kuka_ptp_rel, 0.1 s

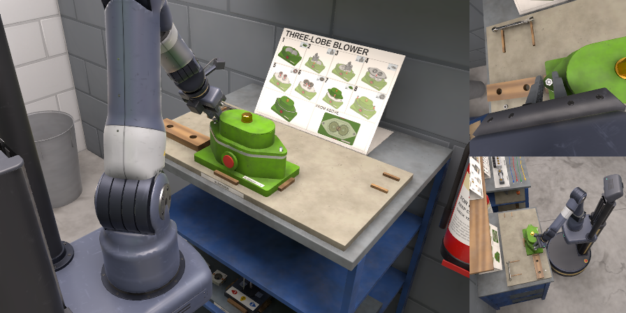R joints -37 23 105 -36 25 -124, 473 242 136, 56 11 -82, 18 -98 0, 21. Torso joints 526. Base. Camera -256 -579 685, 59 61 -53, 72 -70 0

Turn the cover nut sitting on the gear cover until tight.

PTP_REL {A1 -0.03, A2 -0.71, A3 -0.47, A4 1.60, A5 1.09, A6 -1.12}
